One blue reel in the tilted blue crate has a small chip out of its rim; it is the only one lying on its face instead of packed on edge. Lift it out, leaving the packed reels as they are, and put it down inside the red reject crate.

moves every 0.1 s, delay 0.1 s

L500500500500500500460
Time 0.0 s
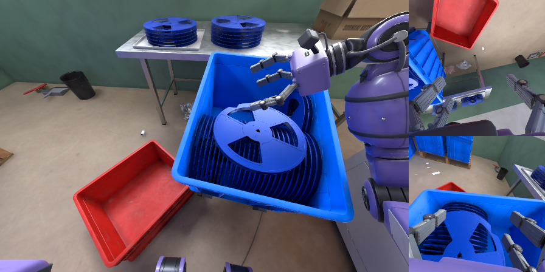C551 R535557338424559527526491596128e606581267 L396534282494579561400493500128e367525177

R500497501 L500502499500502499460
R499491504500500499500 L501505497501505498460
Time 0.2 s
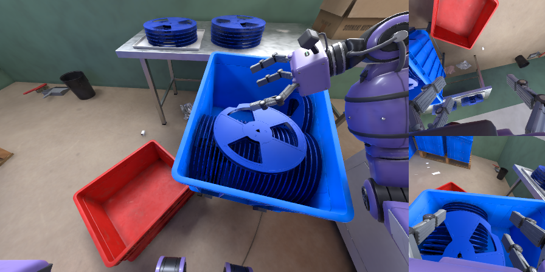C551 R535557338424559527526491596128e606581267 L396534282494579561400493500128e367525177

R499485507500501497500 L502510494502509497500
R499480508499501496500 L503515493503512495500
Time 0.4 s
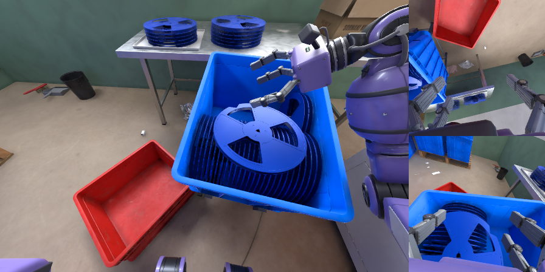C551 R535555339425560527526491596128e606579268 L396536281499578562400494505127e367528176

R498476510499501496500 L505519493503514494460
R498473512499502496500 L507522494503515494460
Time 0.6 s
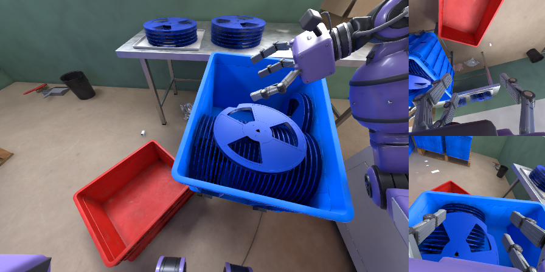C551 R535550341427563527527491596128e606575272 L397539279508577564401498515097e369535173

R498472512499502496500 L510525495504516495478
R498472512500501495500 L512527497504517495500
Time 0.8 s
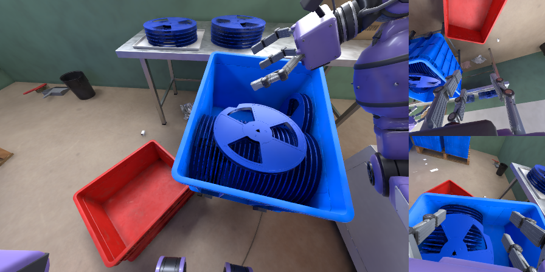C551 R534544343429565527528491596128e606569277 L399545278519574564404502527064e372544171

R498471512500501495500 L514527499504517495500
R498471513499502495500e500463515 L515527501504517496500
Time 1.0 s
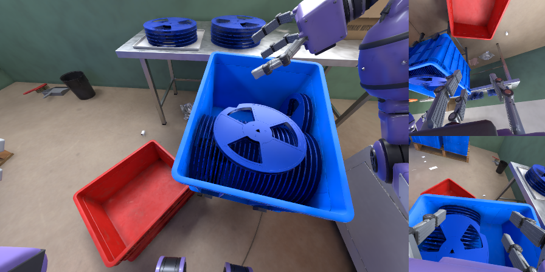C551 R534537346432568527528490595128e605562282 L402551278531571563408504540064e374554170

R498472512500502496500e500462513 L518527503503517496500
R499472512500501496500e500462510 L520527504503517497500
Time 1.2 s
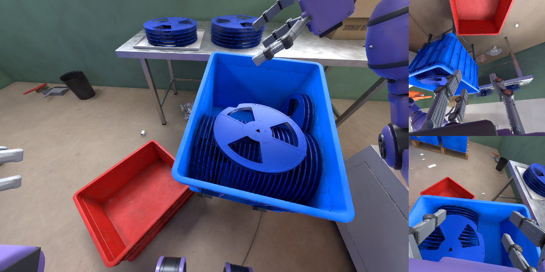C551 R533531349435571528529490595128e604553286 L406557278541568561415505552064e377562171

R498474511499501496500e498464509 L523526506504517498500
R499476510500502496500 L525524508504517498500
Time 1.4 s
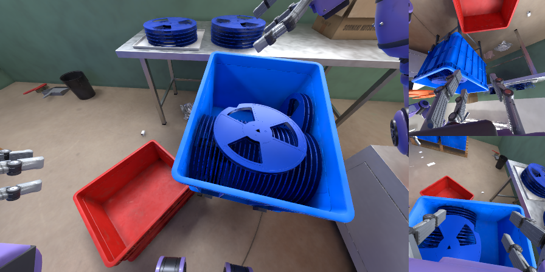C551 R533525352437573527529489595128e604545288 L411563279551565557423506563064e378568173

R499481508500501497500 L528522511504518499500
R499486506500501498500e496482505 L530520513504518499500
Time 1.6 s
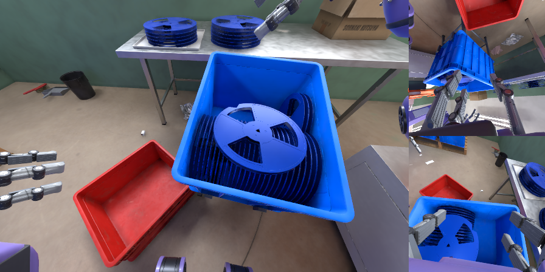C551 R533520354440575528530489595128e602538290 L417568281559562551432504573064e379573177

R499492504e500487501 L533517514504517500500
R500496501 L536514514504517501500
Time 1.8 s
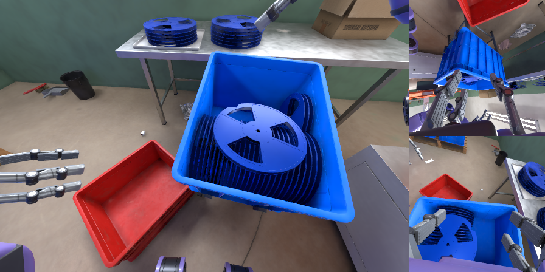C551 R532518354441576528530489595128e601534292 L422571283565561546440503580064e378577182

L538512516504517502500
L540509518504517503500
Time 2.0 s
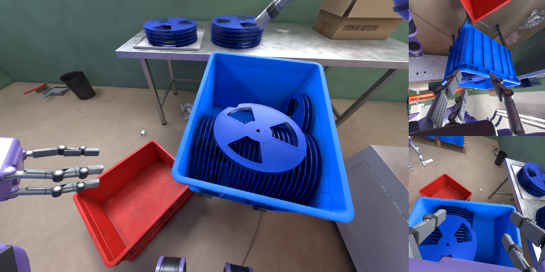C551 R532517355441576528530488595128e601533292 L432576288571560537454499589064e376579190

R500500501 L542505519505517505500
L544501519505516505500
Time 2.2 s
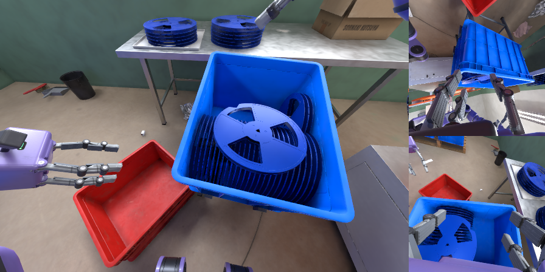C551 R532517355441576528530488595128e601533292 L441578292574561529467495594064e373579200

L545498518505516506500
L546496518506515507500
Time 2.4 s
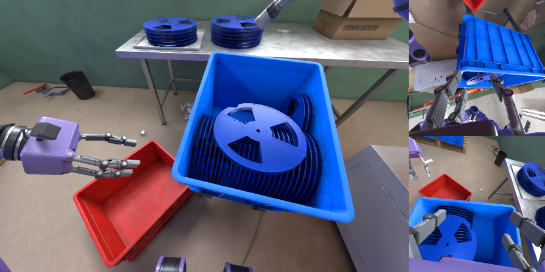C551 R532517355441576528530488595128e601533292 L451578296575563522479490597064e369577213

L547493517506515508500
L546491515507514509500
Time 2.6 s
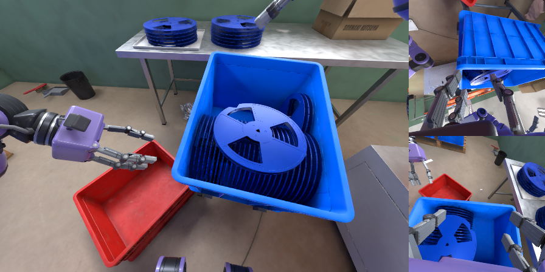C551 R532517355441576528530488595128e601533292 L462577300573566516492485599064e366572228

L542490512507512509500e503459566
L537490509506510508500e508458558
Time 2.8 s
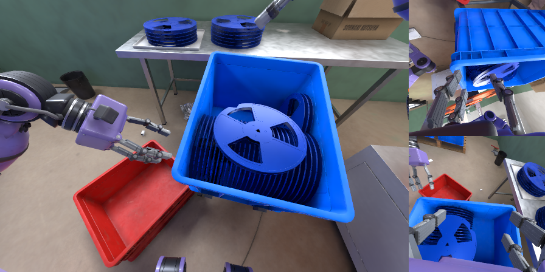C551 R532517355441576528530488595128e601533292 L472575303569571511504480598064e365563244

L531491507506508508500e511460549
L527493506506507507500e517476544
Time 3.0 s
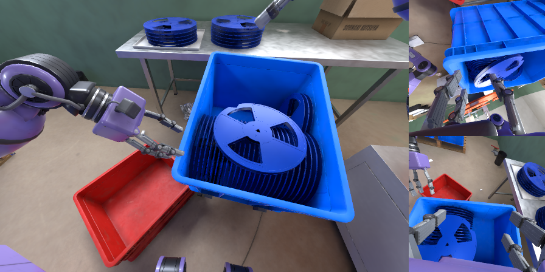C551 R532517355441576528530488595128e601533292 L479574305565575509513477596064e367553258

L527493504506507507500e526500546
L530493503506507509500e536511553
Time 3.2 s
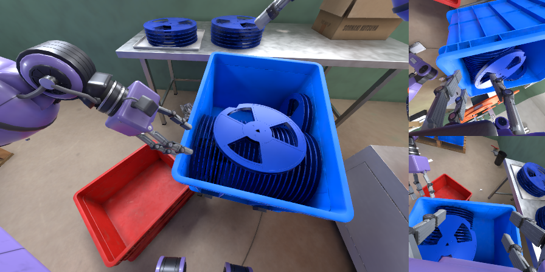C551 R532517355441576528530488595128e601533292 L485573306561579509520474594064e371547268

L533495502507508511500
L534497500508509512500
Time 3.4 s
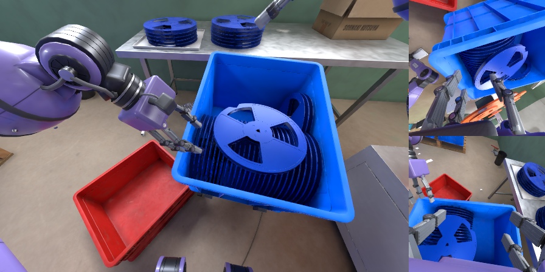C551 R532517355441576528530488595128e601533292 L492571306555583510528471592064e379550279

L534499498509508512500
L534501497509508513500
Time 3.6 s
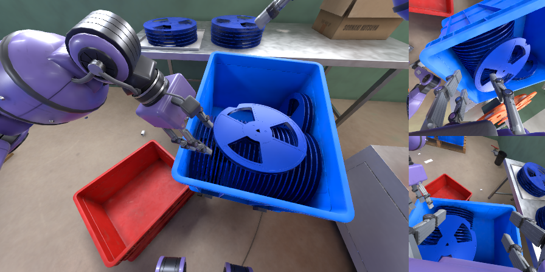C551 R532517355441576528530488595128e601533292 L500571306548587511537468587064e390551292

L533504497509508513500
L533507497509508513500
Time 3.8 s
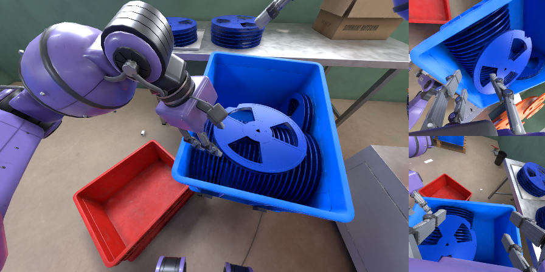C551 R532517355441576528530488595128e601533292 L507571306539591515546467582064e403550302

L531510497509508512500
L528510497508507511500e547483519
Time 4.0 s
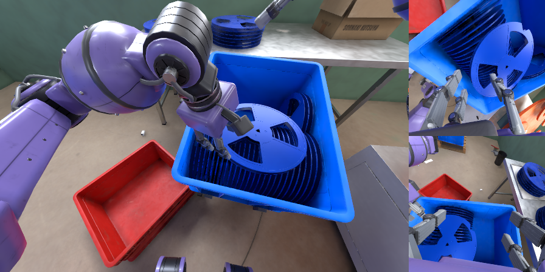C551 R532517355441576528530488595128e601533292 L514573305531593519554466577064e416549310

L523509498506505509500e536479514
L518507500504504506500e526482509
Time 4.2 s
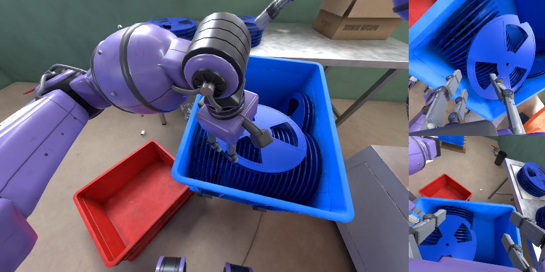C551 R532517355441576528530488595128e601533292 L520576305524594523561467572064e427546314

L511505500502503504500e515489505
L504502500501501501500e505495502
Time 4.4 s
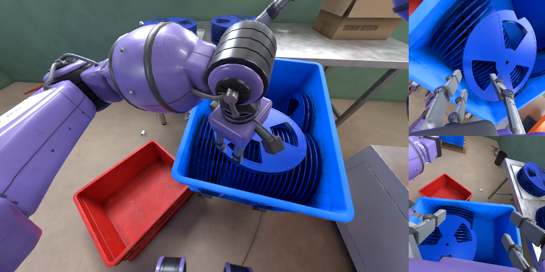C551 R532517355441576528530488595128e601533292 L524577305521595525564468570064e433541316

hold
hold
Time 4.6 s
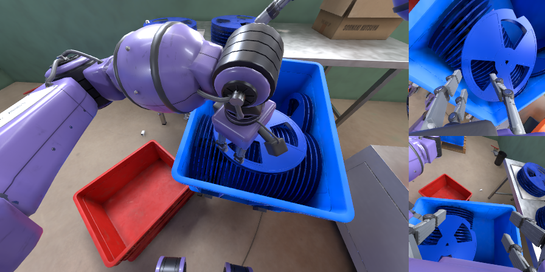C551 R532517355441576528530488595128e601533292 L524577305520595526564467569064e435540317

L500501500
L498507496499500499500
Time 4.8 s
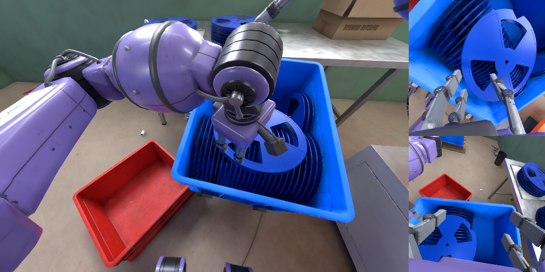C551 R532517355441576528530488595128e601533292 L524577305520594526564467569064e435540317

L496515494498500499500
L497522495
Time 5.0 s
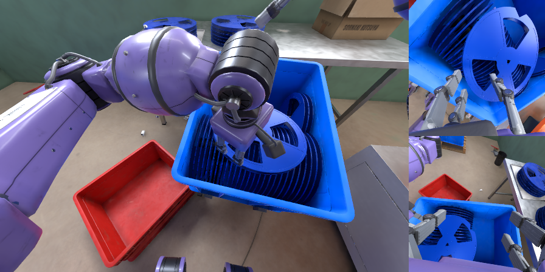C551 R532517355441576528530488595128e601533292 L524580304521595525564468570064e434541317

L499525498499500499500
L500524499
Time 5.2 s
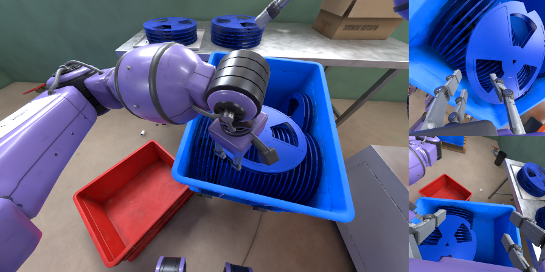C551 R532517355441576528530488595128e601533292 L523583303521595524564468570064e433544316

L500520500
L500515500
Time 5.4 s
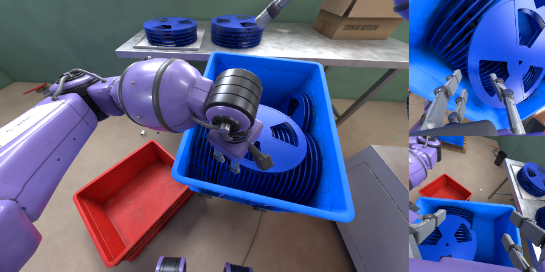C551 R532517355441576528530488595128e601533292 L523589303522595523564468570064e431548315

L500510500
L500505500
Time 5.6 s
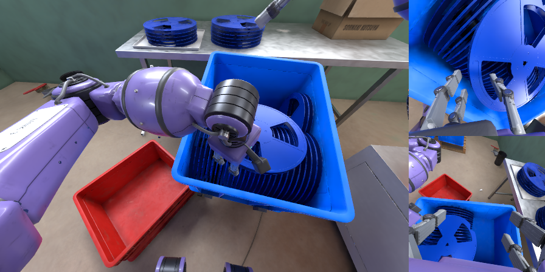C551 R532517355441576528530488595128e601533292 L523593303522595523564468570064e431550314

hold
hold
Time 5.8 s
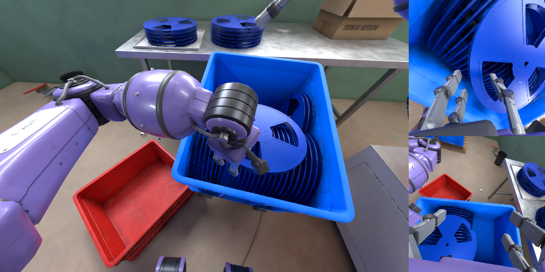C551 R532517355441576528530488595128e601533292 L523594303522595523564468570064e431551314

hold
L500500500500500500460
L500500500500500500460
L500500500500500500460
hold
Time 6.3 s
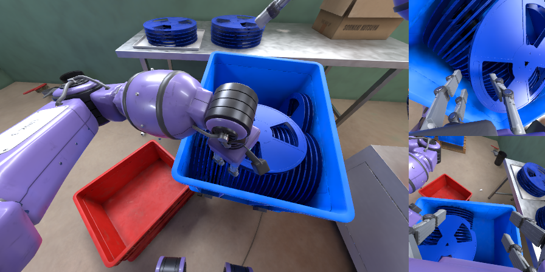C551 R532517355441576528530488595128e601533292 L523594303522595523564468570064e431551314

L500500500500500500460
L500500500500500500462
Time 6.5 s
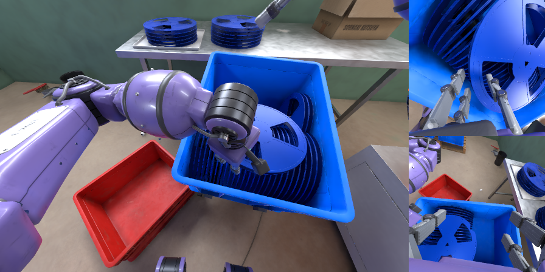C551 R532517355441576528530488595128e601533292 L523594303522595523564468570038e431551314

hold
hold
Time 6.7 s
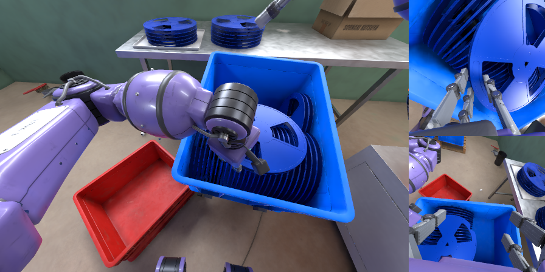C551 R532517355441576528530488595128e601533292 L523594303522595523564468570031e431551314

L500496500
L500490500
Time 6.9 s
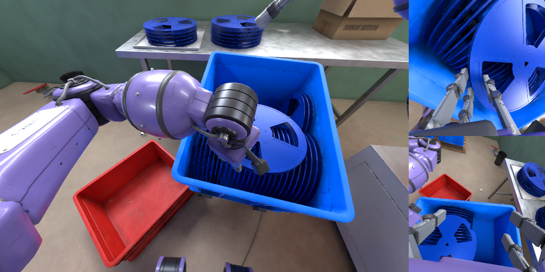C551 R532517355441576528530488595128e601533292 L523594303522595523564468570031e431551314

L500480501
L500471501
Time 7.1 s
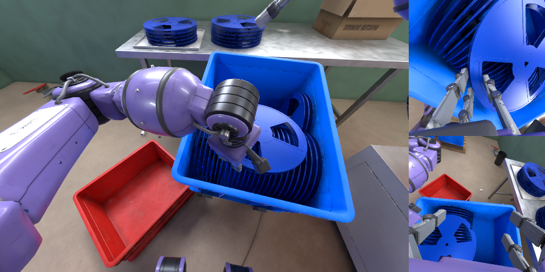C551 R532517355441576528530488595128e601533292 L523592303521595522564469570031e431550314

L501464503
L502461506
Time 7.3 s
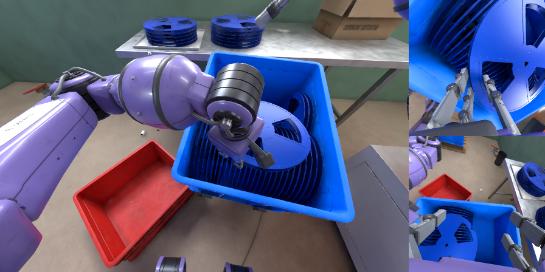C551 R532517355441576528530488595128e601533292 L523586303521595522564469570031e432546315

L503464510
L504470515
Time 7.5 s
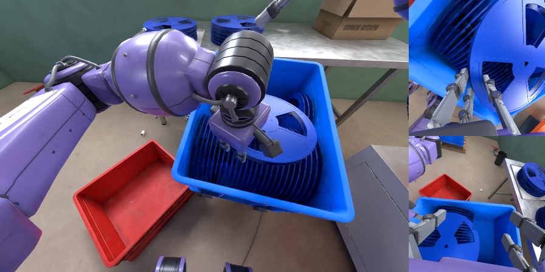C551 R532517355441576528530488595128e601533292 L523577304521595522564469570031e433541316

L503480513
hold
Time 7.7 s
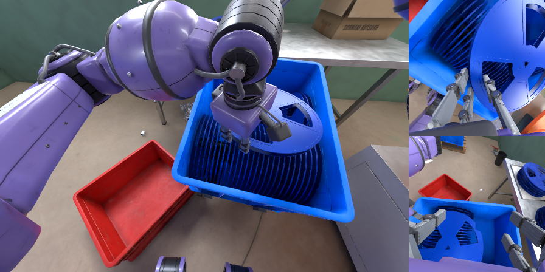C551 R532517355441576528530488595128e601533292 L524571307521595522564469570031e434537317

L500499501
hold
